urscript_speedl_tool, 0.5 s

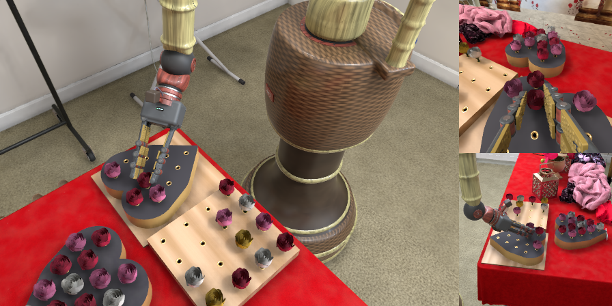R -192 657 500, -25 56 -79, -96 -4 28, 31. Camera 747, 0 76 65, 100 0 0

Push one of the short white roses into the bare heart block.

speedl(in_tool([0.003, 0.001, -0.002, 0.01, -0.01, -0.01]), a=5)
rq_move(167)
